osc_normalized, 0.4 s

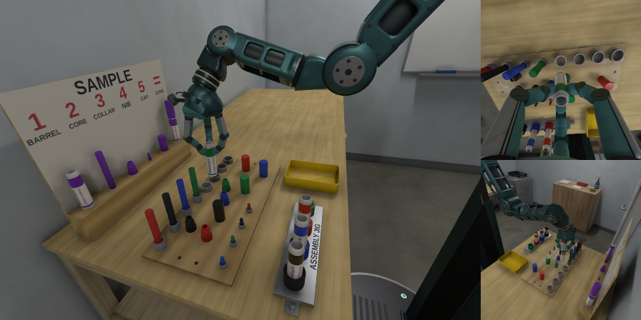R 574 63 142, 1 0 -100, -57 -82 -1, 19, tips 0 -17 152, 16 9 152, -15 9 152. Base. Camera 289 520 406, 35 -79 -50, -93 -36 -6

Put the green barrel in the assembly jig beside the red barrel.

[-0.545, 0.027, 0.032, -0.003, 0.006, 0.000, 0.62, 0.000, 0.035, -0.038, -0.035, -0.022, -0.057, 0.035, -0.019, -0.057, 0.000, 0.000, 0.000]
